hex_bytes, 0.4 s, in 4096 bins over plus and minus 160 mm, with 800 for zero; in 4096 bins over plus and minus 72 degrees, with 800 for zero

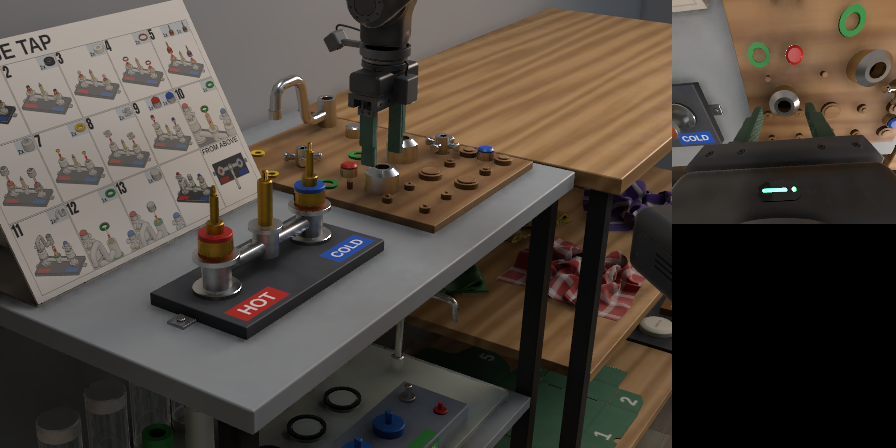R 71 475 1353, 0 100 0, 56 0 83, 60. Base. Camera 546, 1 40 92, 100 -1 0

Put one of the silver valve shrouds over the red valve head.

80680C97780080080073B800800800
